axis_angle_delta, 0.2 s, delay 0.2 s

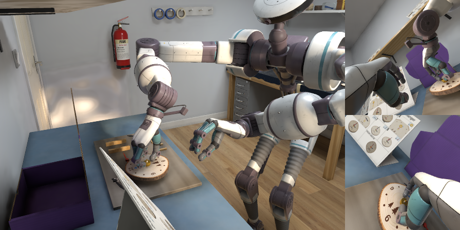R 792 -127 50, 0 -2 -100, 99 11 0, 13, tips 24 35 133, 26 82 136, 9 54 84. L 701 36 126, 81 -10 -58, -57 8 -82, 31, tips 21 -32 153, 30 -83 155, 6 -84 154. Base. Camera 1281 524 551, -64 -67 -37, -72 70 -2

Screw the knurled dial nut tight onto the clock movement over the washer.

right position: 0.3 0.0 0.2; rotation: 0.04 0.00 1.00 30.7; gripper: 1.2; thumb: 0.0 0.0 0.0; index: 0.0 0.1 0.0; middle: -0.1 0.0 0.8
left position: 0.0 0.1 0.0; gripper: 3.1; thumb: 0.0 0.0 0.0; index: 0.0 0.0 0.0; middle: 0.0 0.0 0.1
base: 0.0 0.0 0.0
